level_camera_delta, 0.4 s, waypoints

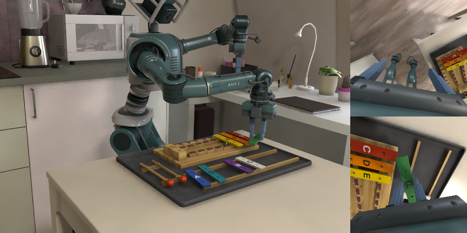R 300 402 1253, 0 100 0, 89 0 -46, 26. L 289 221 1675, 0 100 0, -14 0 -99, 110. Base. Camera 1334, 1 26 97, 100 -2 0

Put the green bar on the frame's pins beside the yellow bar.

R467500518501567500492 B500500500
